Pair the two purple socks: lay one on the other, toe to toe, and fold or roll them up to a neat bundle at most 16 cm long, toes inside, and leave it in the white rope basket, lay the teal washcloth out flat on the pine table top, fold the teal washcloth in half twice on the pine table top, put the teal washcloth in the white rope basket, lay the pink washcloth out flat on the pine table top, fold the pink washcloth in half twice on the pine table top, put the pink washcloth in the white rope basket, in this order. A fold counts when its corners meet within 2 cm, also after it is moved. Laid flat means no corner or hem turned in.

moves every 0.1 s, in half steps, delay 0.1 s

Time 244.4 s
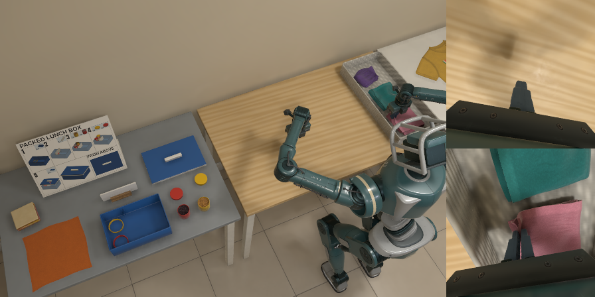C558 R717945572505600502592494538005e776869534 L580926527500600500592500539000e555872456

R497516500502500497508
R494512498501500498513
R496508499
R494508498
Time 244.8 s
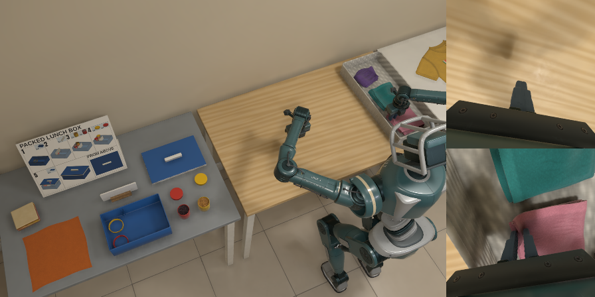C558 R717946572508600504592491538016e774869535 L580926527500600500592500539000e555872456

R498508499
hold
R500504500498500503497
R500500500497500508509
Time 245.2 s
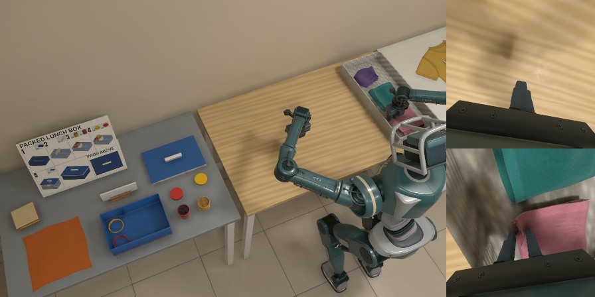C558 R716946571508600504592491538022e774869535 L580926527500600500592500539000e555872456

R500496500495500509500
R500494500495498509500
R500494500495500509500
R500492500497500508500
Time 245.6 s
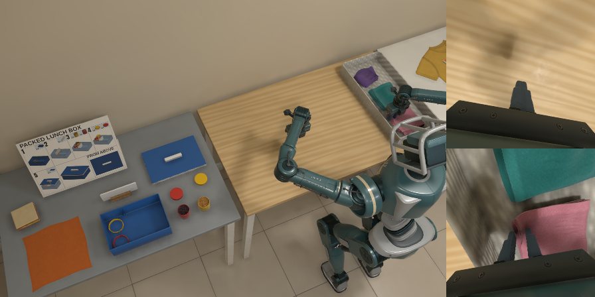C558 R716945571503600501592497539021e776869534 L580926527500600500592500539000e555872456

R500494500498500506500
hold
hold
hold
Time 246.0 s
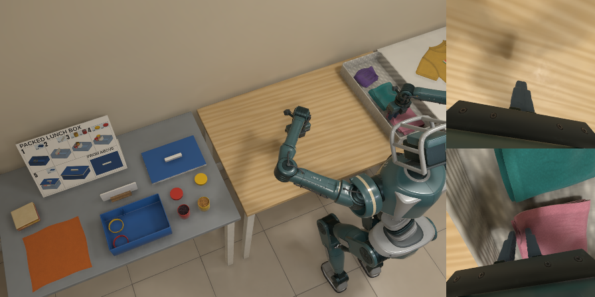C558 R716944571500600500592500538021e777870533 L580926527500600500592500539000e555872456

R500478500
R500456500500500500524e502480494
R498446499
R497452500500500500540
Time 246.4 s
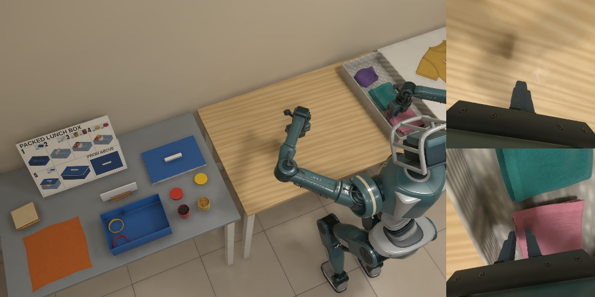C558 R716938572500600500592500538028e778867532 L580926527500600500592500539000e555873456

R496456502500500500540
R496464502500500500532
R496478502
hold
